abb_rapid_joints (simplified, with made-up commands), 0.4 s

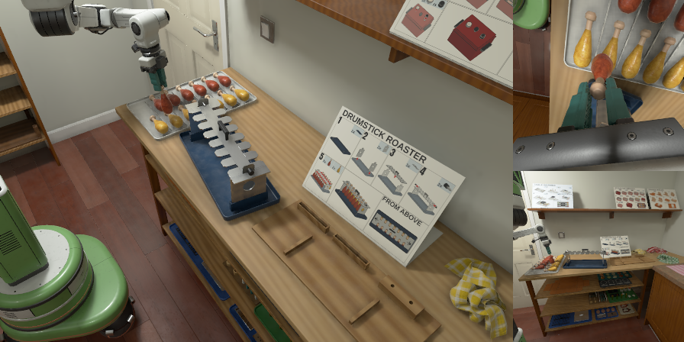R joints -59 67 95 136 -71 -95 -8, 593 -79 1087, 3 -14 -99, 92 38 -3, 23. Torso joints 593. Base. Camera 24 -1334 1905, 46 56 -68, 77 -63 0
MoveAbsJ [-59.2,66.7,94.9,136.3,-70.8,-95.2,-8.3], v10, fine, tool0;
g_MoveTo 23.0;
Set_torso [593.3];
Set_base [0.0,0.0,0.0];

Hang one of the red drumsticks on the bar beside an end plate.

MoveAbsJ [-35.6,65.4,92.1,131.8,-70.8,-97.6,-41.8], v300, fine, tool0;
g_MoveTo 17.1;
Set_torso [594.2];
Set_base [0.0,0.1,0.0];
